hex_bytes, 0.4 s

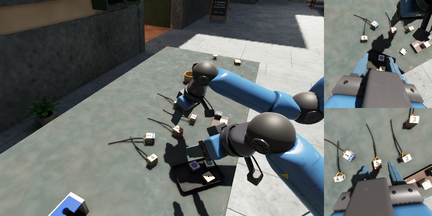R 78 460 585, -24 94 24, 70 0 72, 56. L 112 398 368, -35 76 55, 87 5 50, 56. Camera 550, 1 58 81, 100 -1 0

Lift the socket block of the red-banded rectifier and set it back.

8197DD8877ED7F284B6888B178E7CF8118BA80467F
